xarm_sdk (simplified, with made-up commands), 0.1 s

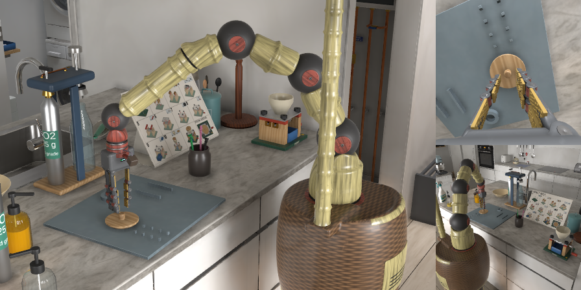R 549 413 78, 0 0 -100, 18 98 0, 36. Base. Camera -794 1714 990, 56 -75 -36, -80 -60 0
arm.set_servo_cartesian([549.0, 413.1, 78.4, -180.0, -0.1, 169.7])
arm.set_gripper_position(230)
base.move(0.0, 0.0, 0.0)

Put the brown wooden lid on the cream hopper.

arm.set_servo_cartesian([549.2, 412.8, 78.3, -180.0, -0.1, 169.7])
